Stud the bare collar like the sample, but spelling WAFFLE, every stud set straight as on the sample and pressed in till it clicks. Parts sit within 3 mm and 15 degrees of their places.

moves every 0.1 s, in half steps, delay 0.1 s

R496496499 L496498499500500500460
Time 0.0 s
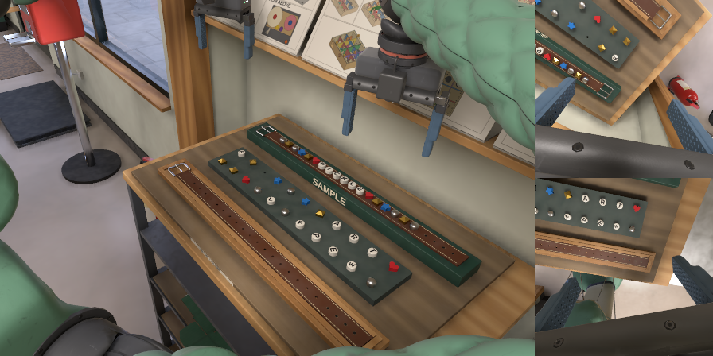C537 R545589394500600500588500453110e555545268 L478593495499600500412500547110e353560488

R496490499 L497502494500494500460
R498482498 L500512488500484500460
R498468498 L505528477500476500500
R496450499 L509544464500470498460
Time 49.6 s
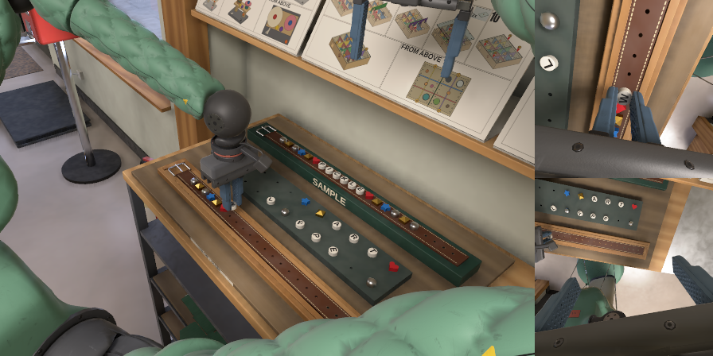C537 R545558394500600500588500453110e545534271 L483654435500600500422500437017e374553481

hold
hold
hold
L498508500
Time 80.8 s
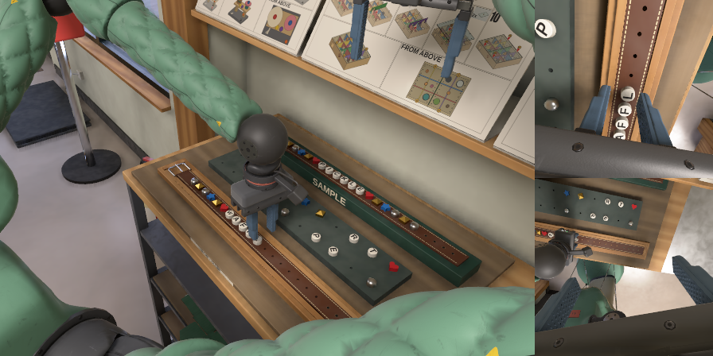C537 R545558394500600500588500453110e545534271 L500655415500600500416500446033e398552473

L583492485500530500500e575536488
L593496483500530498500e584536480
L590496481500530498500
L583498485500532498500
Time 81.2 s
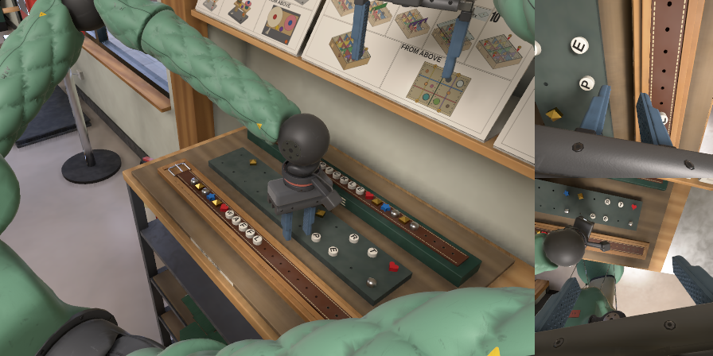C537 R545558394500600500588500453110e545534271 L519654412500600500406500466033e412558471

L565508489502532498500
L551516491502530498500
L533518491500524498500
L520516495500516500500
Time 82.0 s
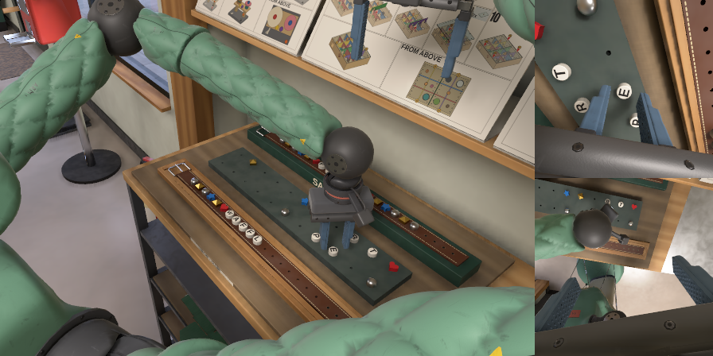C537 R545558394500600500588500453110e545534271 L535659409500600500400500493033e428569468

hold
hold
L498506500
L498514500
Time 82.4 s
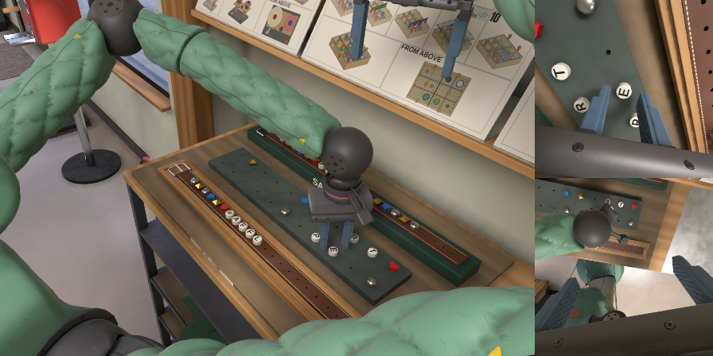C537 R545558394500600500588500453110e545534271 L535659410500600500400500493033e427569468

L498516498e514512496
L498512498
L498506498
hold
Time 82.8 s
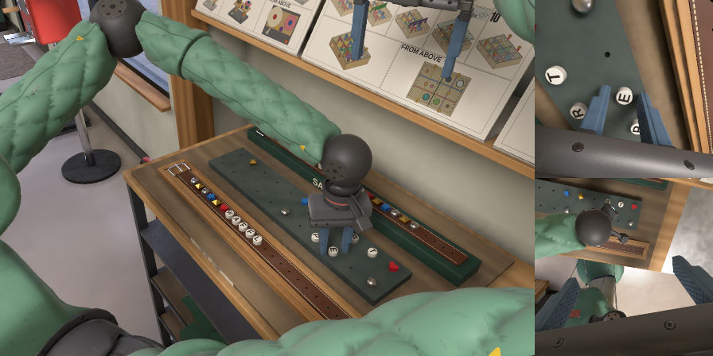C537 R545558394500600500588500453110e545534271 L535663410500600500400500493033e428570468

hold
L496496501500500500467
hold
hold
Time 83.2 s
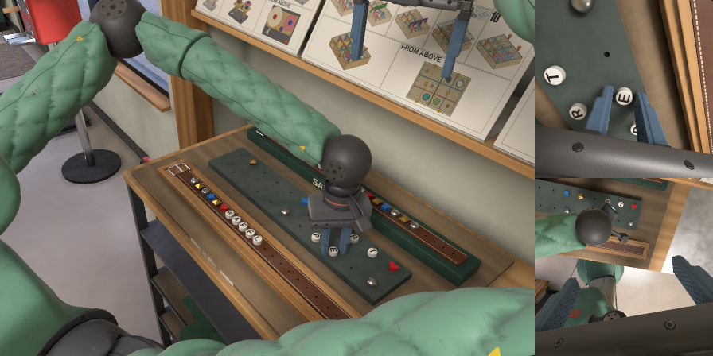C537 R545558394500600500588500453110e545534272 L535663410500600500400500493018e428570468

hold
L498490498
L498476498
L492466499500496498500
L482462499500488500500
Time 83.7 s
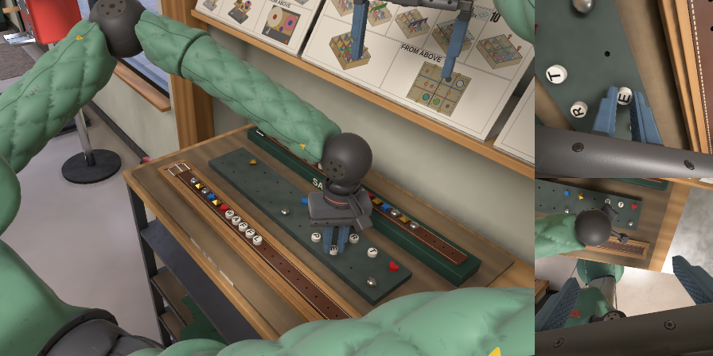C537 R545558394500600500588500453110e545534271 L535661410500600500400500493017e428569468

L466464501500478500500
L448470501500472500500
L428480502500470500500e453466509
L415490502500470500500e445466512
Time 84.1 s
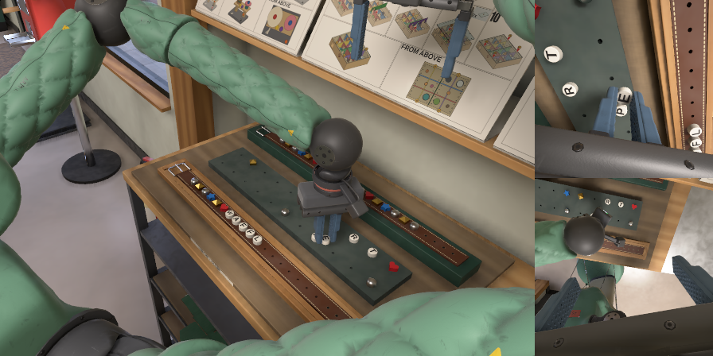C537 R545558394500600500588500453110e545534272 L528654410500600500402500479017e421563468

L411494502500468500500e445470512
L417496501500468502500e449474511
L426500502500470502500e456476506
L440504502498470500500e466482503
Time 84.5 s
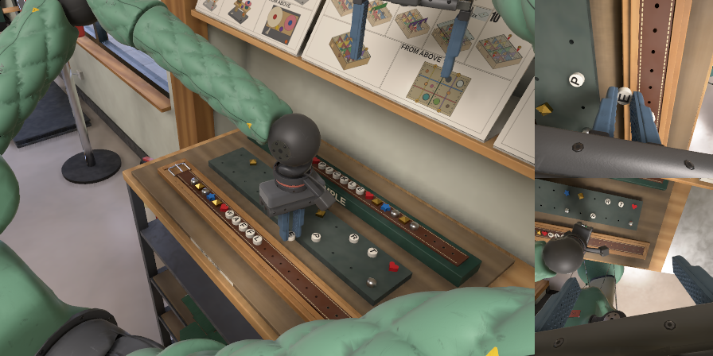C537 R545558394500600500588500453110e545534271 L511653411501600500410501457017e408554470

L456506500498472500500e478488501
L472506500500480500500e492496499
L484504498500488502500
L492500499500494500500
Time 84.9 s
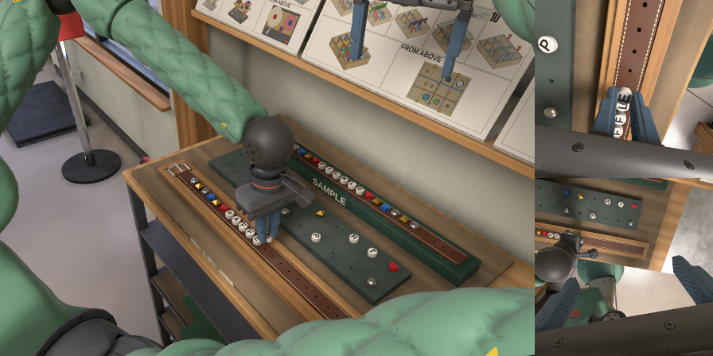C537 R545558394500600500588500453110e545534271 L501655411500600500420500440017e401550470

hold
hold
hold
L498508498
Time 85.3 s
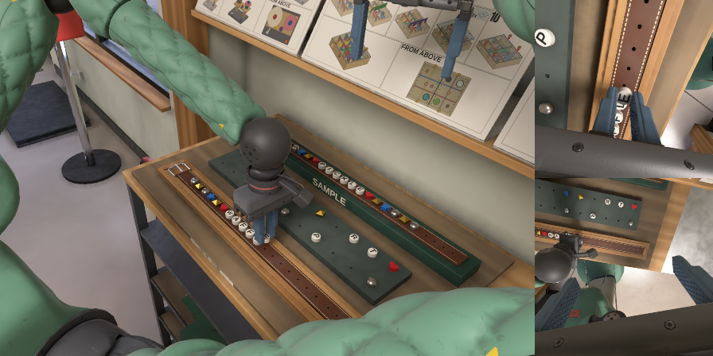C537 R545558394500600500588500453110e545534272 L501655411500600500421500438017e400549470

L498518498
L496522499
L496518501
L498514500
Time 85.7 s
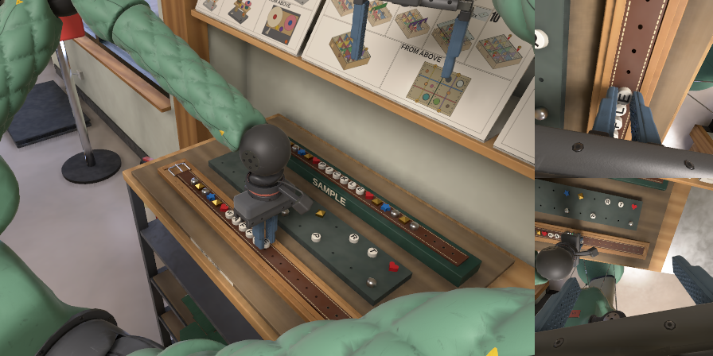C537 R545558394500600500588500453110e545534272 L500659411500600500421500438017e402551471

L498512498
L498512498
L498510498
L498512498
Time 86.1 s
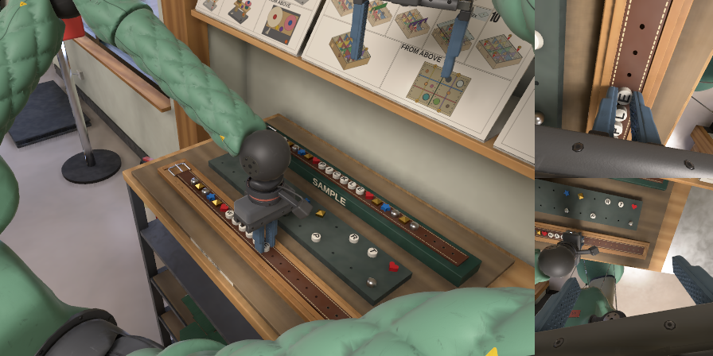C537 R545558394500600500588500453110e545534271 L501661411500600500421500438017e403552471

L498516498
L498514498
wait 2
L498506498
L498498498500500500516
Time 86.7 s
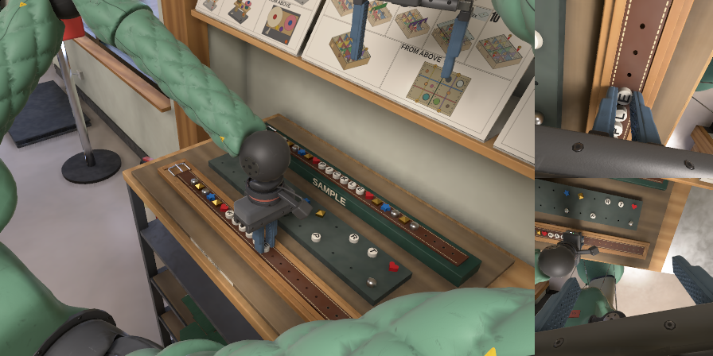C537 R545559394500600500588500453110e545534272 L501661411500600500421500438017e403552471

hold
hold
L496496499
L496492499
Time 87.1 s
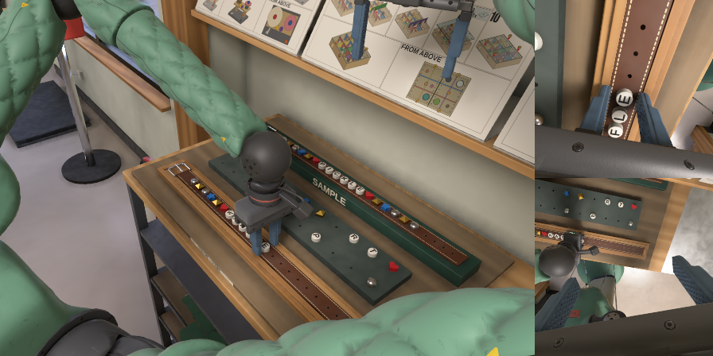C537 R545559394500600500588500453110e545534272 L501662411500600500421500438033e403552471

L496482499e502498498
L500472500e499494496
L510468497
L523474495500502500500
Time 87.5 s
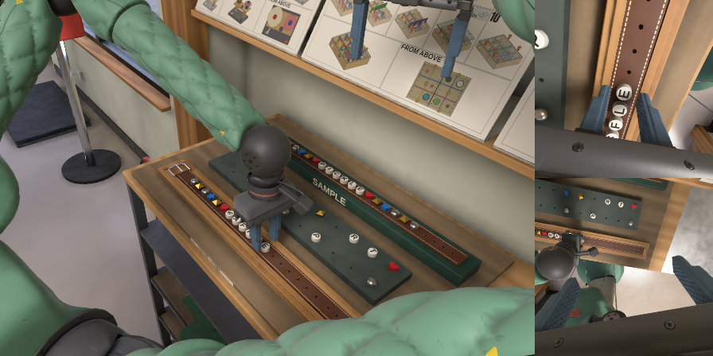C537 R545558394500600500588500453110e545534271 L501658411500600500421500438033e402551470

L545480490500504500500
L567484487500504500500
L586490482500504500500e577522473
L596496481
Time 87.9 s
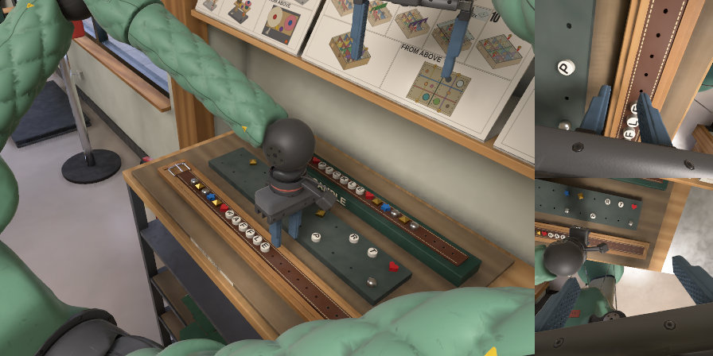C537 R545558394500600500588500453110e545534271 L513654409500600500420500440033e409552468

L598498480500504500500
L598496480
L602496478500504498500e589538457
L602498478
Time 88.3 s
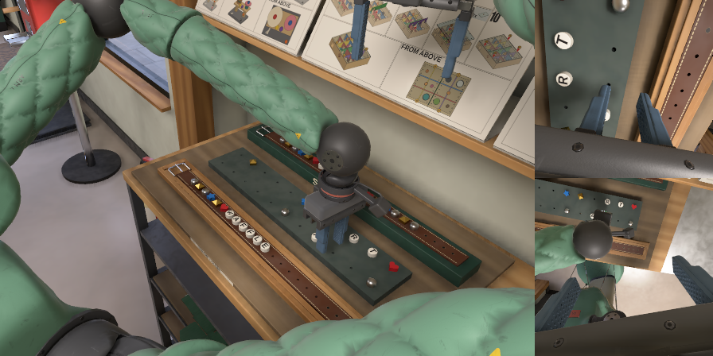C537 R545558394500600500588500453110e545534272 L534654405499600500418499442033e426557461

L596498481502504498500
L588498482502504498500
L569506486
L555516488500504498500
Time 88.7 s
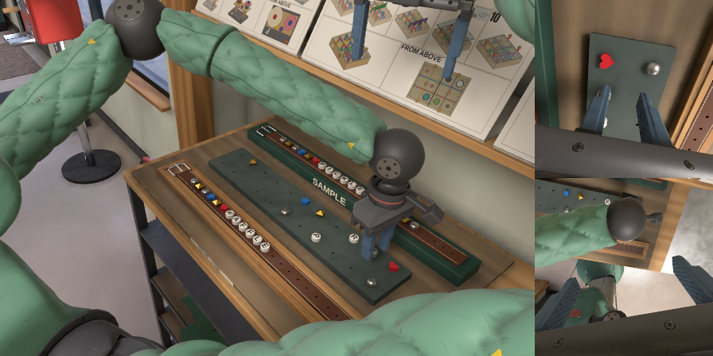C537 R545558394500600500588500453110e545534272 L555654400499600500417499444033e441564452

L535520493
L520516495
L508506497502500498500
L500500498
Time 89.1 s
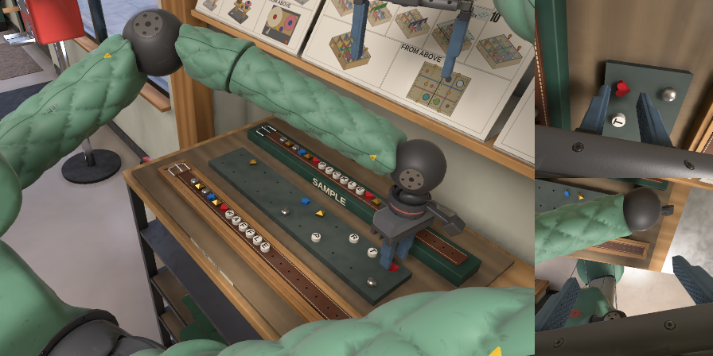C537 R545558394500600500588500453110e545533272 L562659399500600500416500446033e449570448

hold
hold
L496506501
L496516501
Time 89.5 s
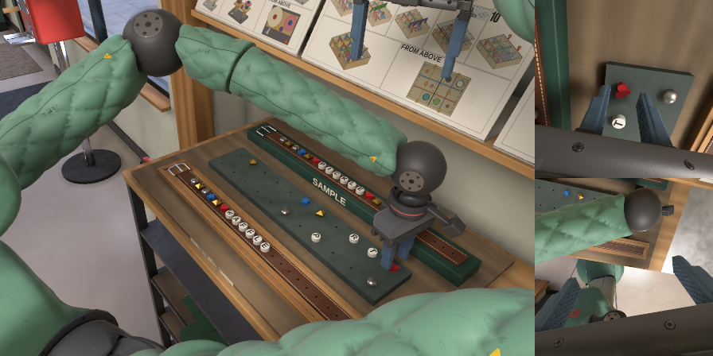C537 R545558394500600500588500453110e545534272 L562659399500600500416500446033e449570447

L498518500e516518496
L498512498e513514494
hold
L496500499
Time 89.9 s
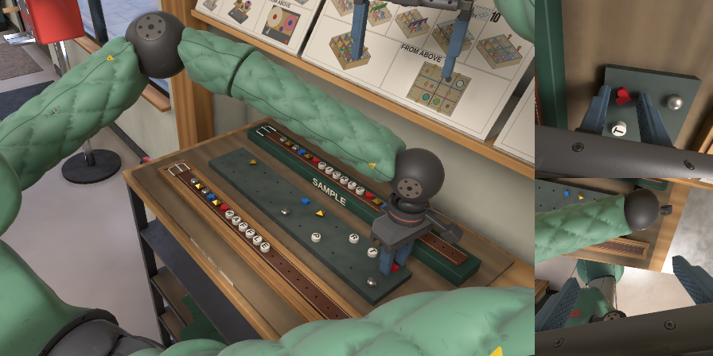C537 R545558394500600500588500453110e545533272 L562663399500600500416500446033e450571447

L498496500500500500467
hold
hold
L496498499
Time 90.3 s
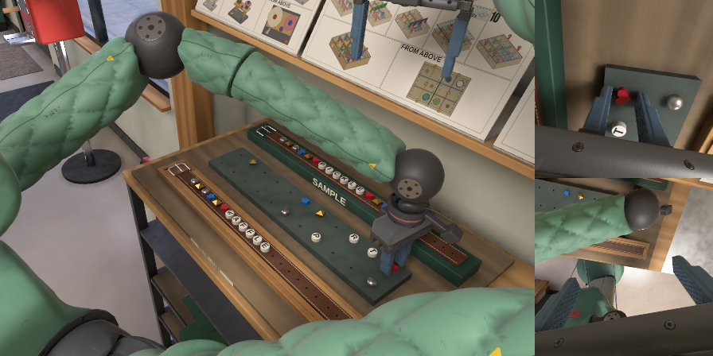C537 R545558394500600500588500453110e545534272 L562663399500600500416500446018e450571447

hold
hold
L498494500
L498484500
L496470499
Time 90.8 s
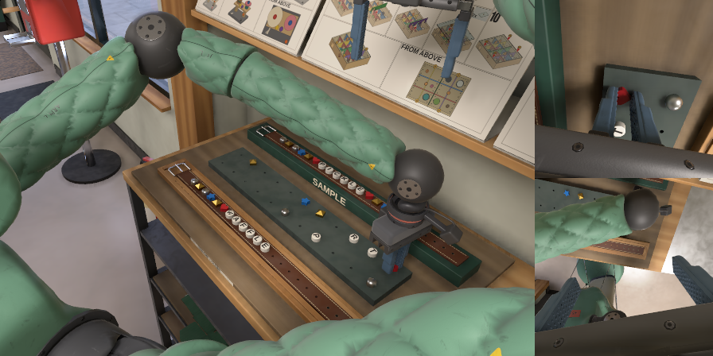C537 R545558394500600500588500453110e545534272 L562663399500600500416500446017e450571447

L486462500
L472460502500498500500
L452466505
L432474507500498500500
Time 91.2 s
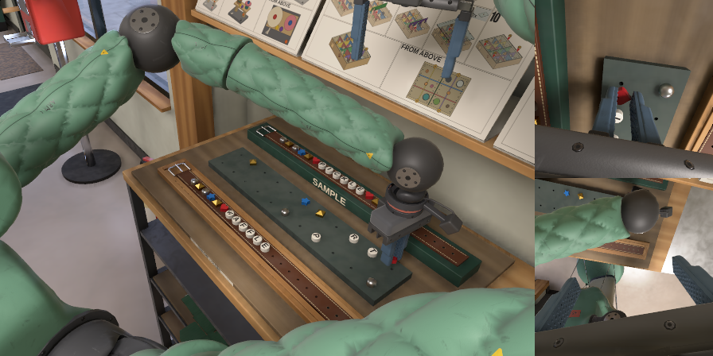C537 R545558394500600500588500453110e545534272 L559656399500600500416500445017e447568448

L415486510500496500500e450472533
L405492511e444472534
L402496509e442476536
L400498510500498502500e440480537
